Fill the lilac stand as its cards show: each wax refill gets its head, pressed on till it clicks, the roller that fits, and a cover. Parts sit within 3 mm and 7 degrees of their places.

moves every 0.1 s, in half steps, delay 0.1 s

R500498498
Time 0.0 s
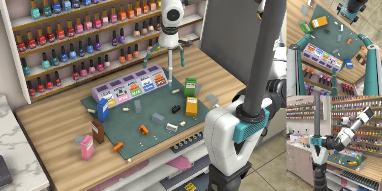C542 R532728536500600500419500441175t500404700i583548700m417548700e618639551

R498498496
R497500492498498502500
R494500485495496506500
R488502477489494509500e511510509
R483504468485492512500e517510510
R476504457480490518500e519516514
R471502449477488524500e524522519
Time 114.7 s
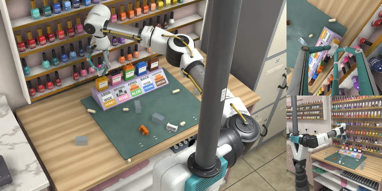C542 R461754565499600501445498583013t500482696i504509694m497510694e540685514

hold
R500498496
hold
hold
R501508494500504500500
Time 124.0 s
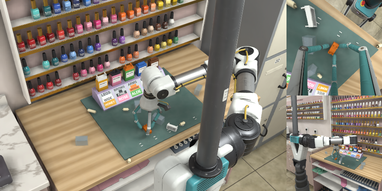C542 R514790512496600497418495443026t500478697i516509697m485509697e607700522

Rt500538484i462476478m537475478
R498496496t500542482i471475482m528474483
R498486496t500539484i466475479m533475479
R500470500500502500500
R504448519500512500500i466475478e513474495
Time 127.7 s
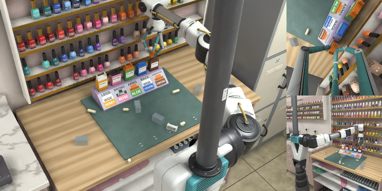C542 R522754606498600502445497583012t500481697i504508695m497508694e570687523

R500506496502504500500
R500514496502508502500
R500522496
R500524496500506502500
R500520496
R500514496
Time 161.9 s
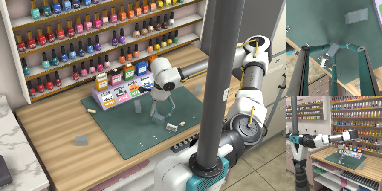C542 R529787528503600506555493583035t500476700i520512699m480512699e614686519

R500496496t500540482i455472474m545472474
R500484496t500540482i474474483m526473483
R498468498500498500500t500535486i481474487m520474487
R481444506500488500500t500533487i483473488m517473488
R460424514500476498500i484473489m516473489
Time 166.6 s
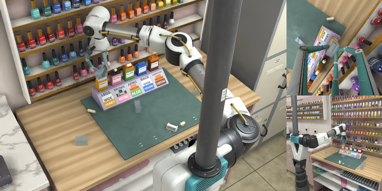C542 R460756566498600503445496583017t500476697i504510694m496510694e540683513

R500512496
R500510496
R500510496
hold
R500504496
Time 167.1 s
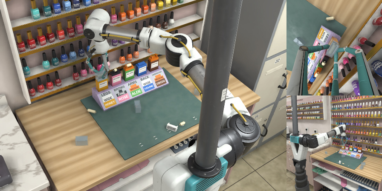C542 R460758566498600503445496583017t500476697i504510694m496510694e540684514

hold
hold
R500498496
hold
hold
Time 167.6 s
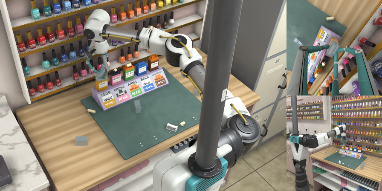C542 R460758566498600503445496583017t500477697i504510694m496510694e540684514

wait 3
Rt500524492i482485490m518485490
Rt500504499i497497499m503497499
Rt500499500i501500500m499500500
Rt500499500i501500500m499500500
Rt500499500i501500500m499500500
Rt500498500i502501500m498501500
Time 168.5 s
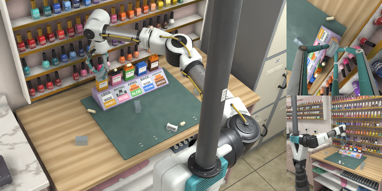C542 R460758566498600503445496583022t500474698i505511695m494511695e540684514

Rt500492501i513505502m487505502
Rt500490501i521506503m480506503
Rt500494501i517503503m483503503
Rt500499501i509501502
R500492496t500503501m497500501
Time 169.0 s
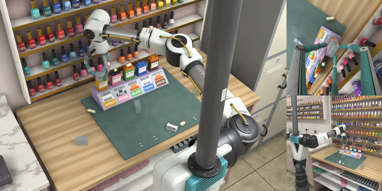C542 R460759566498600503445496583052t500464699i526516698m474516698e540684514

R500478496t500503501
R500460496t500502500i501500501m499500501
R500436496
R509428491500502500500t500505500i497497500m503498500
R530436479500510500500t500509498i490494497m510494497
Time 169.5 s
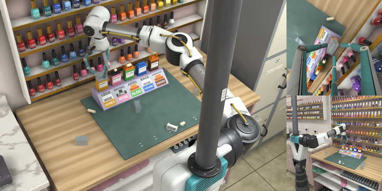C542 R460752566498600503445496584052t500468699i528517700m472516700e540680513

R560458464500520500500t500501500i499499500m501499500e582460527
R596480448498532500500t500499501i501501501m499500501
R622502435498540500500t500498501
R637520424496546500500e666484530
R641532421496548500500e665492518
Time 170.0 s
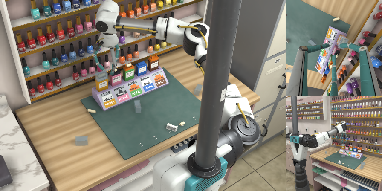C542 R477746558498600504462496593044t500471700i525515700m476514700e568673520

R641538419496548500500e656502509
R639542420496546500500e651514500
R637546420496546500500e646520491
R637552422496546500500e640528485
R635554422496546500500e639534477
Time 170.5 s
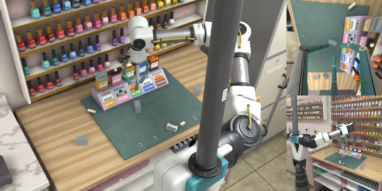C542 R507755542499600503496497600044t500472700i525515700m476514700e601674520

R635558424496546500500e634544470
R633564426496546498500e631554464
R624568429496544498500e623562459
R609570435496538498500e609562457
R590566447498530500500e587556459
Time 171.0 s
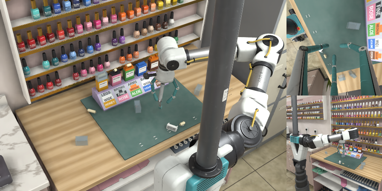C542 R536769527500600501530499596044t500472700i525515700m476514700e628685512

R558554464498520500500e558538470
R532540479
R511520491500506498500
R502506496500502498500
hold
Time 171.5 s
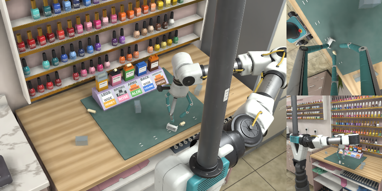C542 R546778521500600500541500591044t500472700i525515700m476514700e636690508

hold
R500510498500498500500
R500522498500496502500
R500532498
R500532498502496500500
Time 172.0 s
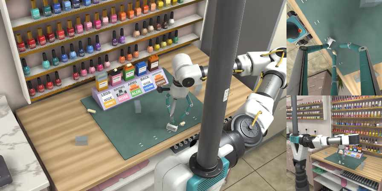C542 R546781521500600500540500592044t500472700i525515700m476514700e636691509

R498526498502498500500
R498518498
R498510498
R500508498
R499506494
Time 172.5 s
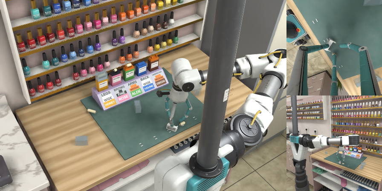C542 R546785521500600500539500592043t500473699i525515700m476514700e635693509

R497506490
R494506485t500498501
R494506483t500496502
R492508483
R492510485t500494503
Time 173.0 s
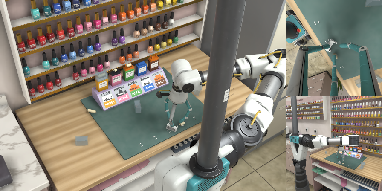C542 R545785519499600500539500592042t500475698i525515700m476514700e635693509

R492512485t500495502
R495512487
R496510485t500503500
R496510485t500505499
R492508481t500503499
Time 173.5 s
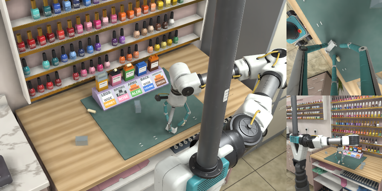C542 R544788516500600500539500592046t500469701i525515700m476514700e633693510

R492508477t500502499
R492510481504500496500
R495510487509500495500
R497506492508500497500
R498502496506500499500
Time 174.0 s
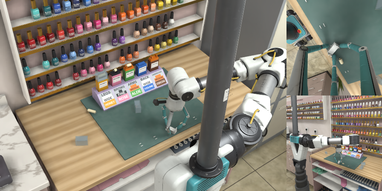C542 R543790514502600503539496592044t500471700i525515700m476514700e630693512

hold
hold
hold
R502498498500514500500t500503499i497498499m503498499
R504498500500528500500t500510497i487492496m513493496
R504498500500526500500t500523493i472484490m528484490
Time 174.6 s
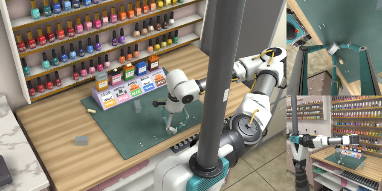C542 R543790514502600505542495590039t500474699i523513699m478513699e630694512

Rt500534487i459476480m541476480
Rt500530488i468480483m532480483
R498494498t500530488i471480484m531479483
R498482498t500531488m530477483
R498466502t500532487i472479484m530476482
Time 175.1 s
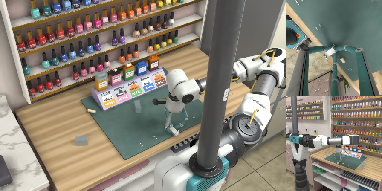C542 R544790514502600504550495586014t500482696i508507695m491508695e630694512

R489442523500488498500i471478483m531475481
R479422550500476498500t500533486i471477482m531474480
R463412587500460498500i470477482m532474480
R452412612498448500500t500535485i469476481m532473479e462458514
R446418629498440500500m533472479e448460521
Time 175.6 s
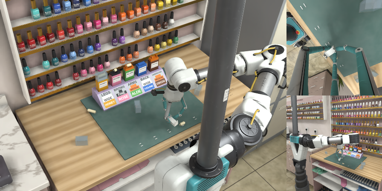C542 R539777524502600505536495593014t500482696i508506695m491508695e627688513

R443424639498436500500e435460523
R441430642500436500500e421468528
R438436644500436500500t500536484i471476481m532471478e410472529
R436442644500436500500e402480528
R436448646502438500500e393486527
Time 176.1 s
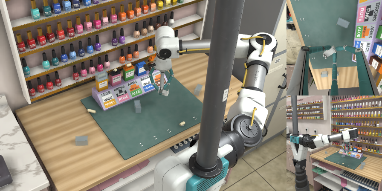C542 R527762554501600503491497600014t500482696i508506695m491507695e609680519

R434454648502440500500e377494525
R434460646502444500500t500537483i472476482m531470479e361500521
R435470638502452500500e348512514
R441482622502462500500e345522506
R452490591504474500500
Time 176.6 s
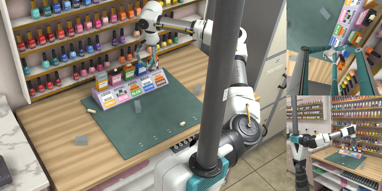C542 R512754585499600501452498588014t500482696i508506695m491507695e579680523

R468498559504486500500i473477483
R483500530504494500500
Rm530469479
hold
Ri474477484
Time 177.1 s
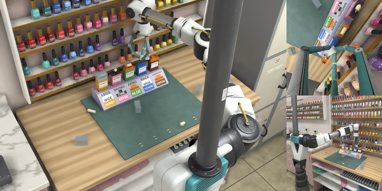C542 R507754596499600502444497583014t500482696i508506695m490507695e567683522

hold
hold
R500506498502500500500i475477485m529468479
R500516500504500500500
R500524500
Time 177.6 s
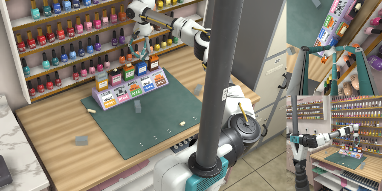C542 R506755597499600504444496583014t500482696i508506695m490507695e567683522

R500524500t500536484i476477485m529468479
R500520498t500529488i485481491m521472485
R500516498t500525491i492485495m515475489
R500512496t500529488m515475489
R500512496t500532487
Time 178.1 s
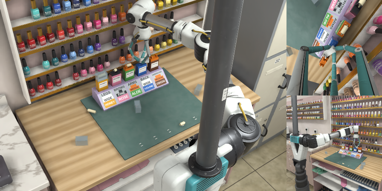C542 R507760597498600504445496583015t500481696i510503695m489506696e568686523

R500516496
R500524496t500533486i487487493m518473486
R500532496t500536484i482485490m524470482
R498540496t500536484i478482487m530467478
R500548498t500532487i464481478m541476476
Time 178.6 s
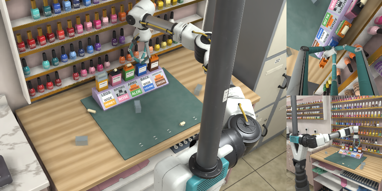C542 R506761597498600505444495583014t500484694i508504694m487508696e568687523

R500554500t500531488i465481480
R502550500i468481482
hold
hold
hold
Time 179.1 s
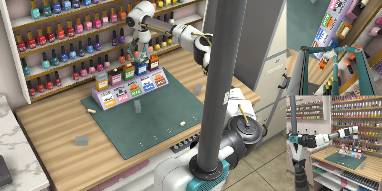C542 R506762596498600505445494583011t500487693i505506692m491512696e567688523

R504550502e504514502
R504552502t500525492i474479484m528473481e502514504
R502556504
R502560504
R502562504
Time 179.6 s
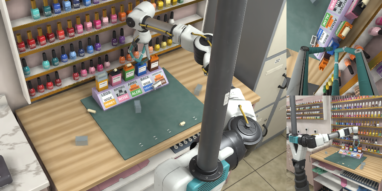C542 R506763596498600506445494583007t500488691i501506692m498511694e567688523

hold
Rt500524493i475480485m527474482
Rt500520495i479482488m522476486
Rt500515498i485485492m516479490
Rt500510500i491489496m510482494
R502562504t500505502i497492499m504486497
Rt500500504i503496502m498490500
R502564504t500495506i510500505m491494503
R502566504t500493506i513502505m489495504
